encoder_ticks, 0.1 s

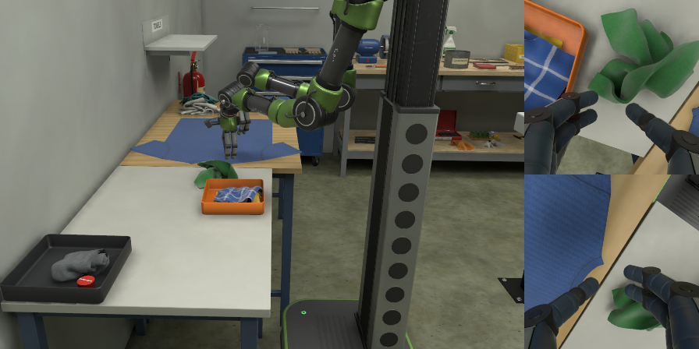R joints 16 -10 115 -25 -73 -140, 418 -366 153, 1 0 -100, -57 82 0, 27, tips 0 -23 145, 12 22 146, -12 21 147. L joints -43 15 80 21 -60 146, 446 -179 120, 1 0 -100, 30 -95 0, 30, tips 0 24 146, 12 -23 147, -12 -23 147. Torso joints 760. Base. Camera 324 1463 686, 0 -93 -37, -100 0 1
2226,1933,3352,1760,1217,456,27,0,-23,145,12,22,146,-12,21,147,1555,2222,2953,2288,1363,3708,30,0,24,146,12,-23,147,-12,-23,147,760,0,0,2048

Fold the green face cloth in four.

2221,1937,3348,1756,1214,459,27,0,-23,146,12,22,147,-12,21,146,1559,2223,2950,2293,1363,3704,30,0,24,146,12,-23,147,-12,-23,147,760,35,10,2049
